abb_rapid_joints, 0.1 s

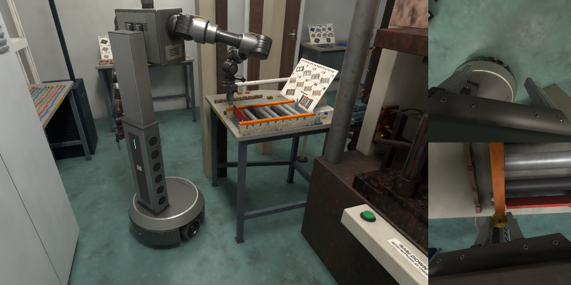R joints 65 60 -99 131 -74 -29 3, 311 -352 969, 0 0 -100, -43 -90 0, 29. L joints 1 29 -122 44 15 -18 -146, -20 385 562, 0 0 -100, 98 17 0, 110. Torso joints 926. Base. Camera -963 -1285 1549, 67 56 -48, 63 -77 -2
T_ROB_R: MoveAbsJ [65.3,60.1,-99.1,130.7,-74.0,-29.1,2.8], vmax, fine, tool0;
T_ROB_R: g_MoveTo 28.7;
T_ROB_L: MoveAbsJ [1.2,29.0,-122.3,44.5,14.7,-17.9,-145.8], vmax, fine, tool0;
T_ROB_L: g_MoveTo 110.0;
Set_torso [925.5];
Set_base [0.0,0.0,0.0];

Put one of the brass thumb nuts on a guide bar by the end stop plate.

T_ROB_R: MoveAbsJ [64.7,59.9,-99.3,130.4,-73.5,-29.7,2.5], vmax, fine, tool0;
T_ROB_R: g_MoveTo 18.8;
